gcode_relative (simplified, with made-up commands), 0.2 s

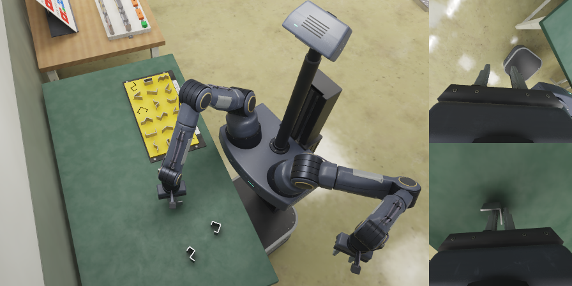R 481 -83 26, 0 0 -100, 91 -42 0, 13. L 152 501 197, 0 0 -100, 48 -88 0, 45. Base. Camera 789 483 1457, -36 -41 -84, -80 60 6

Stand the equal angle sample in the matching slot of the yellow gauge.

T1 G91 G1 X-0.2 Y0.5 Z-0.6 A0.0 B0.0 C0.0 S0.1
